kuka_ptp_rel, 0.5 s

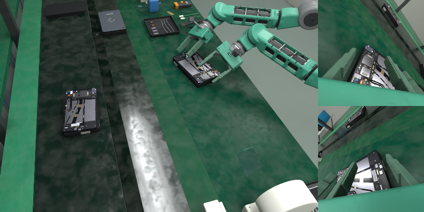R joints 8 34 37 16 75 -69 149, 767 -177 47, 59 63 -50, 53 -77 -35, 79. L joints -38 41 0 59 98 94 70, 659 -41 52, 72 44 -53, 67 -63 39, 80. Torso joints 154. Base. Camera 758 841 781, 8 -67 -74, -99 -13 1

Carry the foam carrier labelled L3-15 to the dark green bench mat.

R: PTP_REL {A1 4.45, A2 -10.21, A3 13.51, A4 7.20, A5 1.98, A6 -13.03, A7 -1.40}
R: GRIP(104.0)
L: PTP_REL {A1 -4.20, A2 -2.34, A3 3.27, A4 10.22, A5 -8.50, A6 15.49, A7 -17.83}
L: GRIP(103.6)
